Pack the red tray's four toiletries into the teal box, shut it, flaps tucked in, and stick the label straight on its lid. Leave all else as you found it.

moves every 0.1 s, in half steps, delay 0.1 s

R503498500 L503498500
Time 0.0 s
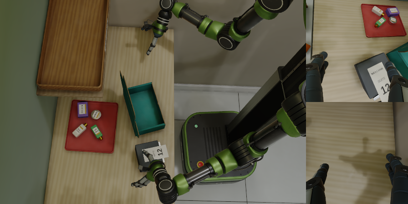C569 R516885480453588491486502599126t500425646i512574647m488574647e610825453 L511874311448583521524490597126t500575645i512426647m488426647e613824321

R495492491501500506500 L504490501500496503500
R484482479501502514500 L505478504499492507500
R466472462500506528500 L507464511496482515500
R452466445500510544500 L510452519494472523500
R449470440498510550500 L516446528491464529500
R449476442498510547500 L519442534492460532500
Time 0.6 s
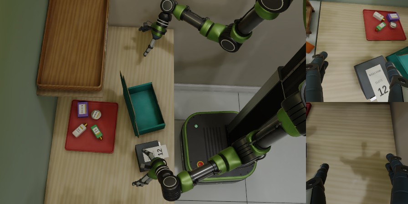C569 R512882476443582493488501599126t500425646i512574647m488574647e613826450 L512870312442580516517493598126t500575645i512426647m488426647e619825324

R460484457496508533500 L519444534493464531500
L517450530494470526500
L511464522496480517500
R498500496500500503500
hold
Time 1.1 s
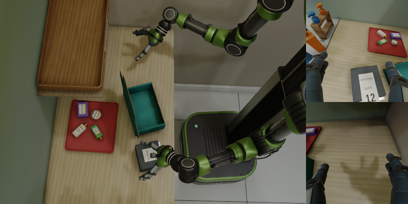C569 R504878468426567495493500600126t500425646i512574647m488574647e618826446 L514860317427568497495500600126t500575645i512426647m488426647e636827332

hold
hold
hold
hold
L503498500
hold
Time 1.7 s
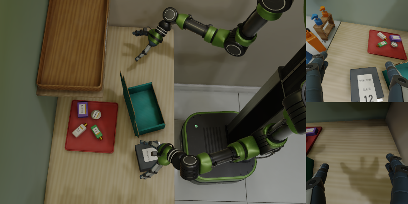C569 R504879468426567495493500600126t500425646i512574647m488574647e618826446 L514859318426567495493500600126t500575645i512426647m488426647e638827333

R503496500 L504498501
hold
hold
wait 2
B500503497
B501511491
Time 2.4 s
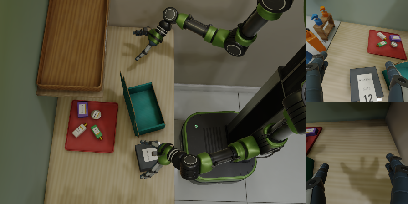C569 R504878468426567495493500600126t500425646i512574647m488574647e618826446 L515859318426567495493500600126t500575645i512426647m488426647e638827333

L503500497 B502523482
B504535472
R502496488 B505546464
B506554457
B507561452
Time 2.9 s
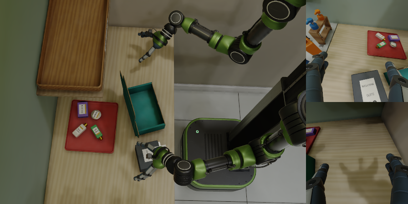C569 R511878465426567501502500600126t500425646i512574647m488574647e622826435 L508859315426567501502500600126t500575645i512426647m488426647e633827321

B508565447
B509567445
B509567445
B508565448
B507560451
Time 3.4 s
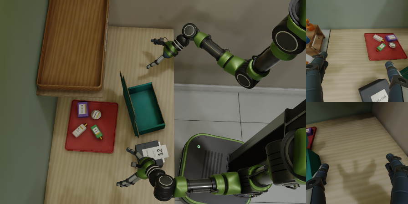C569 R524878456427567515520500598126t500425646i512574647m488574647e628826407 L494859309427567516521500598126t500575645i512426647m488426647e618827292

B506554456
B506546463
B504537471
B503525479
B501513489
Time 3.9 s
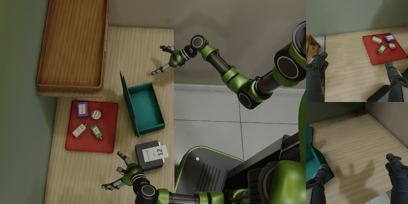C569 R532878447430567525533500594126t500425646i512574647m488574647e628826384 L482859306430567525534499594126t500575645i512426647m488426647e602827271

hold
hold
hold
L501498498
hold
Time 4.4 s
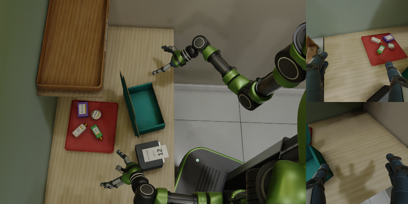C569 R534879448430567525535500594126t500425646i512574647m488574647e629826381 L482858307430567526535500594126t500575645i512426647m488426647e600827269

hold
hold
hold
hold
hold
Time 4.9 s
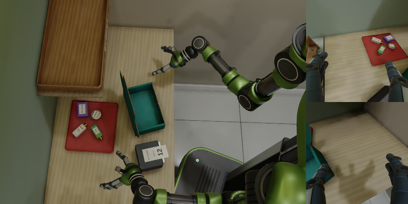C569 R533878447430567526534500594126t500425646i512574647m488574647e628826381 L481859306431567526535500594126t500575645i512426647m488426647e600827269

hold
L501498498
Re500510500 Le497510500
R501496498e501518498 Le497518500
Re501526498 Le497526500
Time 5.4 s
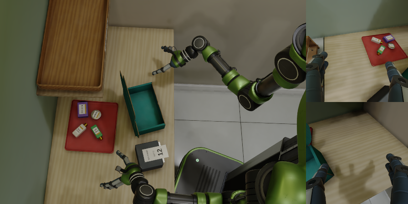C569 R533878447430567526534500594126t500425646i512574647m488574647e629827381 L481858306430567526535500594126t500575645i512426647m488426647e600827269

Re503530497 Le494530501
Re501534498 Le494534501
Re501540498 L501496498e492540501
Re501544498 Le492544501
Re501550498 Le489550501
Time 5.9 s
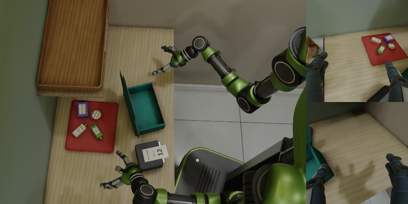C569 R533878447430567526535500594126t500425646i512574647m488574647e629832380 L482858306431567526535500594126t500575645i512426647m488426647e600833269

Re500552500 Le487554500
Re500556500 Le486556501
Re499556502 Le483558502
Re497558503 Le482558500
Re496558505 Le480558502
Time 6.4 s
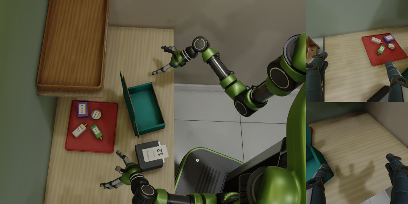C569 R533878447431567526535500594126t500425646i512574647m488574647e629843380 L481858306430567526535500594126t500575645i512426647m488426647e597843269

Re495558506 Le477558502
Re495558506 Le476558501
Re494558508 Le475558502
Re492558509 Le473558501
Re492558509 Le470558501
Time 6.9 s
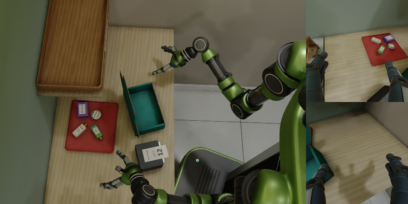C569 R533878447431567526535500594126t500425646i512574647m488574647e629854381 L482858306431567526535500594126t500575645i512426647m488426647e593855270

Re491558511 Le469558503
Re490556512 L501500498e469556503
Re490550512 Le469550503
Re491544511 Le473542501
R501500498e492536509 Le476536501
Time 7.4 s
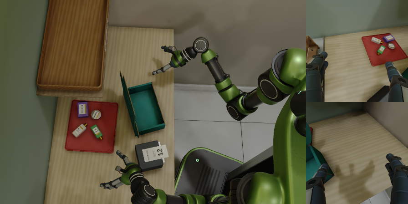C569 R533878447431567526535500594126t500425646i512574647m488574647e627865383 L481858306431567526535500594126t500575645i512426647m488426647e588866270

Re492530509 L501500498e480530502
Le483524502
hold
hold
Re497508503 Le494508501
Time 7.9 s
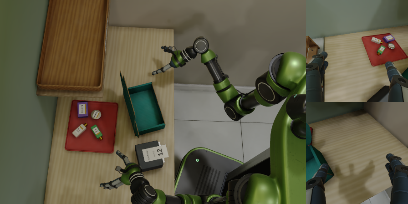C569 R533878447430567526535500594126t500425646i512574647m488574647e626871384 L481858306430567526535500594126t500575645i512426647m488426647e584871270

hold
hold
hold
hold
L496504515t500495500i500505500m500505500
L489508530500498497500t500488500i500512500m500512500
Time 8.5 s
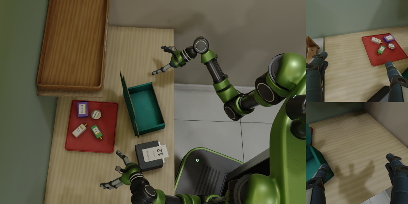C569 R533878447430567526535500594126t500425646i512574647m488574647e626872384 L481858306430567526535500594126t500575645i512426647m488426647e583872270

L479516550t500488500i500512500m500512500
L472522565498496496500t500489500i500511500m500511500
L463532586499494494500t500492500i500506500m500506500
L456542604498492493500t500491501i500507501m500507501
L451550620498490490500t500498500i500502500m500502500
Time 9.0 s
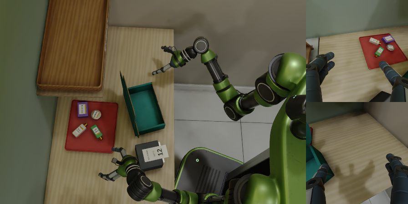C569 R533878447430567526535500594126t500425646i512574647m488574647e626872384 L477862316432569524533500594101t500559646i512442647m488442647e580872272

L448552626498490490500t500498499i500504499m500504499
L446554629497488487500t500487500i500509500m500509500
L445554630499488489500t500499500i500501500m500501500
L445552630499488489500t500502500i500499500m500499500
L446550632498490490500
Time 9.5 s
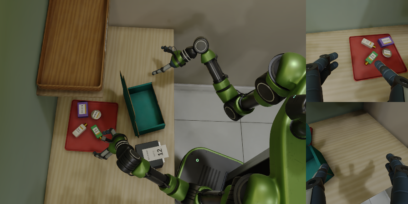C569 R533878447430567526535500594126t500425646i512574647m488574647e626872384 L466872340435574518526499597083t500549646i512449647m488449647e569869281

L446548632498490490500
L448548633498490490500
L449548631499490492500
L451548628498492493500
L457544612499494494500
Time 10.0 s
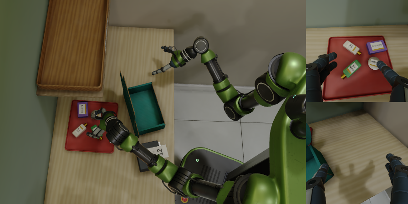C569 R533878447430567526535500594126t500425646i512574647m488574647e626872384 L455883366440579512519500598091t500554646i512447647m488447647e556860296

L463538592
L468532567500496497500
L472528547
L483518527
L491510514
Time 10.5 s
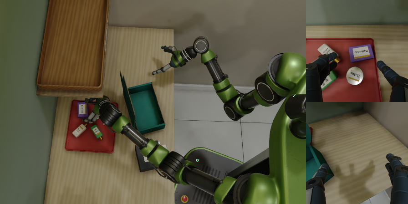C569 R533878447430567526535500594126t500425646i512574647m488574647e626872384 L447891384442581508515500599091t500554646i512447647m488447647e546849309

hold
hold
hold
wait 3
L499496494
hold
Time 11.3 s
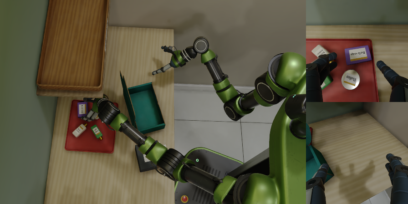C569 R533878447430567526534500594126t500425646i512574647m488574647e626872384 L446892386442581508515500599091t500554646i512447647m488447647e544847310

hold
hold
hold
L489514504
L476530507
L467542509
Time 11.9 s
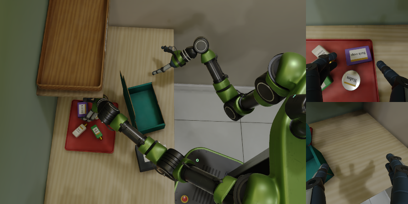C569 R533878447430567526534500594126t500425646i512574647m488574647e626872384 L445893386442581509515500599091t500554646i512447647m488447647e544846310

L466544506
L471540504
L477532502
L486520499
hold
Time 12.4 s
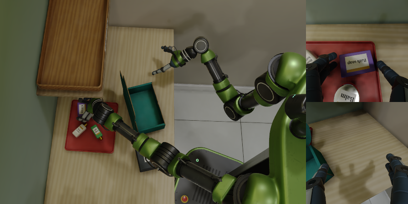C569 R533878447430567526534500594126t500425646i512574647m488574647e626872384 L439901388442581508515500599091t500554646i512447647m488447647e537837314

hold
hold
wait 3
L504498495
hold
Lt500500499
